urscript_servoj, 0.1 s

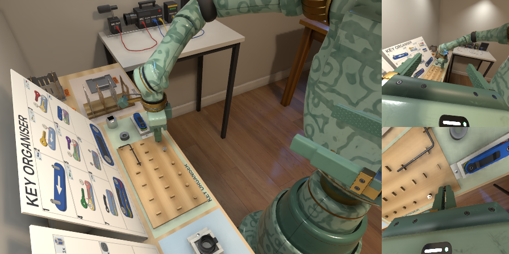R joints 62 64 -81 97 96 -84 -105, 431 -379 30, 0 0 -100, -28 -96 0, 6. L joints 22 28 -20 143 -120 65 -42, 341 18 354, 21 -97 -7, -97 -21 -12, 110. Torso joints 367. Base. Camera 613 134 577, -37 -63 -69, -87 50 1
servoj([1.0879, 1.1171, -1.4222, 1.6956, 1.6812, -1.4625, -1.8275]) # right
rq_move(242) # right
servoj([0.3917, 0.4839, -0.3475, 2.4877, -2.1011, 1.1351, -0.7349]) # left
rq_move(0) # left
set_torso([0.367])
set_base([0.000, 0.000, 0.0000])

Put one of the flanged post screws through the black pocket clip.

servoj([1.1009, 1.1257, -1.4186, 1.7104, 1.6963, -1.4828, -1.8172]) # right
rq_move(255) # right
set_base([0.000, 0.000, -0.0001])
